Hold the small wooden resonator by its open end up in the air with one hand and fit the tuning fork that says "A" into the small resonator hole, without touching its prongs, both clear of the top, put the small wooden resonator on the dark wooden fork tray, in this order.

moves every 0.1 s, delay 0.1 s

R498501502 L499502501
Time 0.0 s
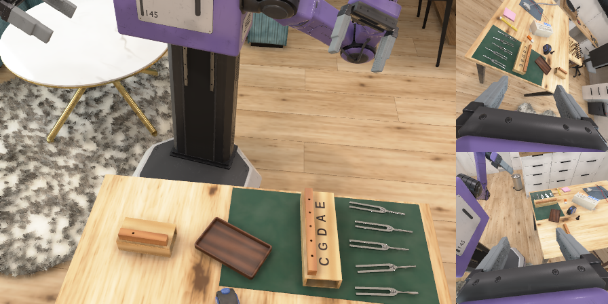C546 R424616444582555481483491402094e334615529 L565637440468566432409459502094e582671518

L498494496500502498500
L499491490500505494500
L501487484500508489500
L503483479500511486500
L502481475499513484500
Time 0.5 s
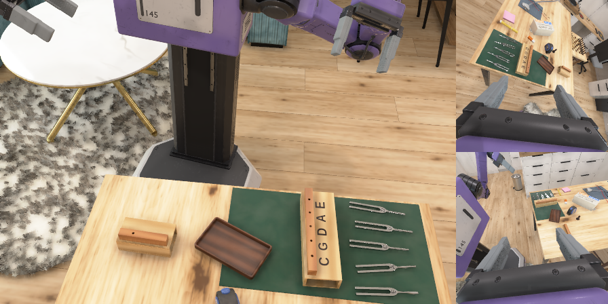C546 R423616444581555481483491402094e334615530 L566634437470568434406467509094e584668517

L500482473499515483500
L497483471499516484500
L493484469499516485500
L489486467499516486500
L485488466499517486500
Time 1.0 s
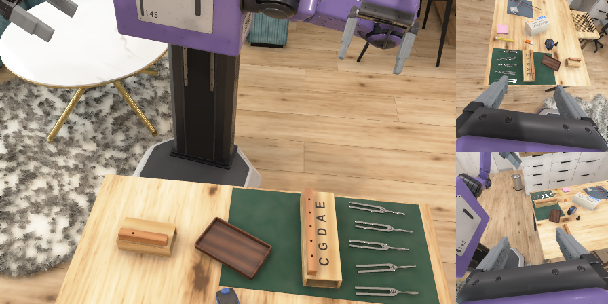C546 R423616444581555481483491402094e334615530 L566627424472575440406492533094e593651507

L481491465499518487500
L477493464500519489500
L473497463500519490500
L469500462500520491500
L465504462499520492500
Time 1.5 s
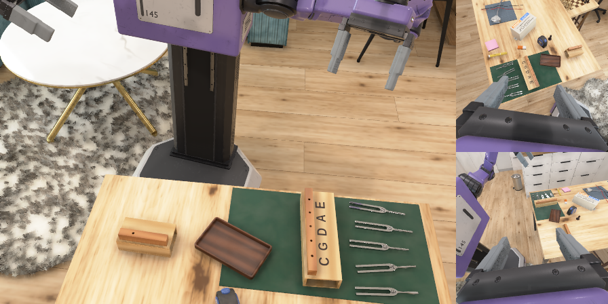C546 R423616444581555481483491402094e334615530 L557624408471580448420509559094e594637493

L462508462500521494500
L458512463500521495500
L455517463500521496500
L452521466500521498500
L450526468501522499500
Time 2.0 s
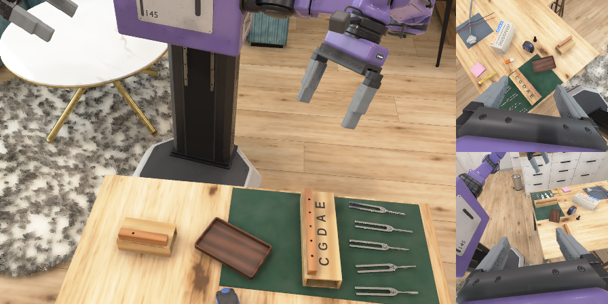C546 R423616444581555481483491402094e334615530 L539630392463584459445516582094e590624478

L449529471502521501500
L448532474502520502500
L448535478502519504500
L448538482502518504500
L448539486502517505500
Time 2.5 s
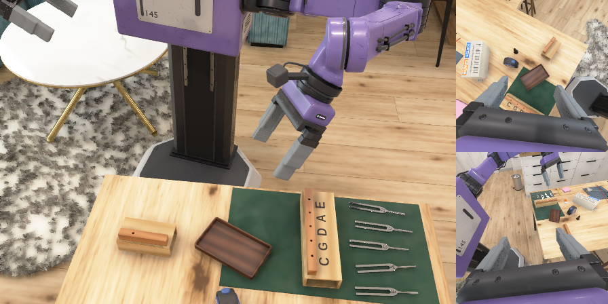C546 R423616444581555481483491402094e334615530 L516644380451584477475512596094e580616464

L449541489502516506500
L449542493503515507500
L450544496503514508500e487523482
L450544500503513508500
L452546502504512509500
